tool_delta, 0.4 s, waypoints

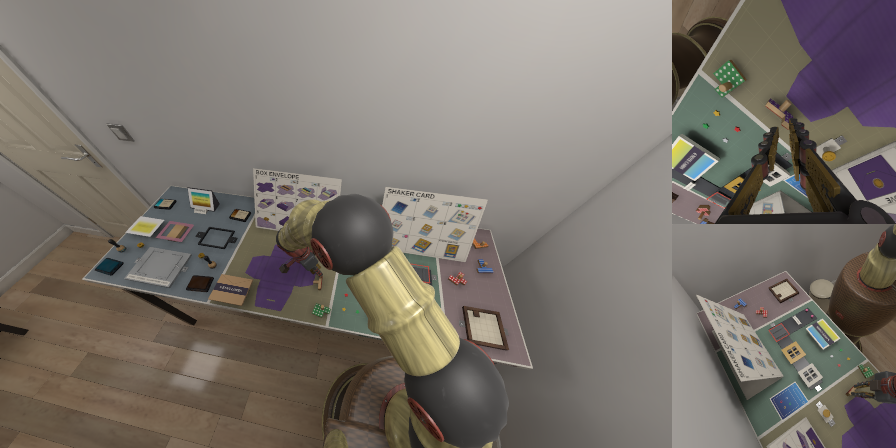R -73 835 414, 24 97 8, -62 9 78, 17. Base. Camera 928, 0 79 62, 100 0 0

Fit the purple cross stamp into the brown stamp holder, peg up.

R513519497518469542523 B500500500
